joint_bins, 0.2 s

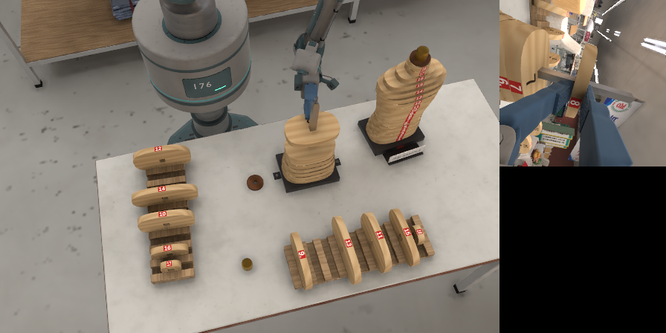R joints -67 68 125 87 -92 103, 402 237 233, 94 -33 2, -1 2 100, 17. Torso joints 262. Base. Camera 1059 -86 1283, -47 10 -88, 29 96 -5

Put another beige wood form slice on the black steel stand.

128 141 119 128 128 131 1 128 128 128 128
